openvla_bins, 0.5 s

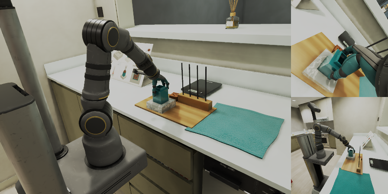R 75 -27 1032, 8 90 43, 72 -35 60, 66, tips 12 0 105, 17 79 105, 3 78 105. Base. Camera 1416, -9 -90 -42

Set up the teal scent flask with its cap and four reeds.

127 102 117 128 127 127 209 128 128 128 129 127 128 128 128 128 128 128 128
